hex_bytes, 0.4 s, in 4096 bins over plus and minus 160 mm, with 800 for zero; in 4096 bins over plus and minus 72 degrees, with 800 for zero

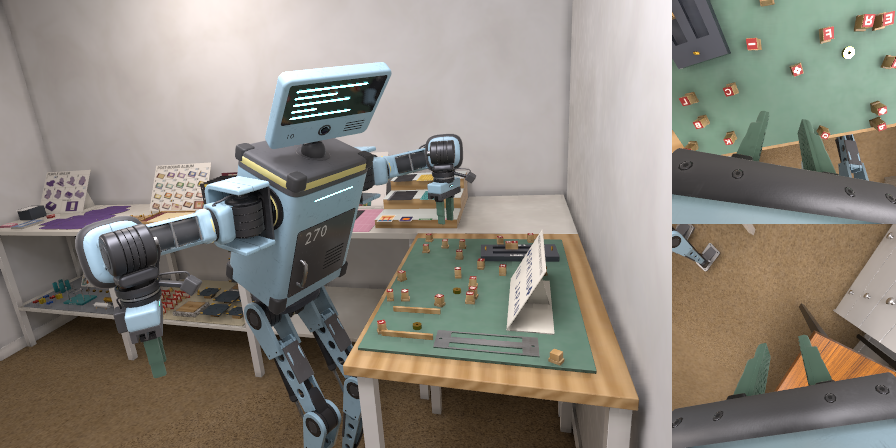R -354 421 693, 1 100 0, 34 0 -94, 36. L 296 441 1398, 0 100 0, -72 0 -70, 36. Base. Camera 633, -3 29 96, 99 11 0

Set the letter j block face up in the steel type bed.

800800800800800800ACB8DED699697F97FA918AB6800800800
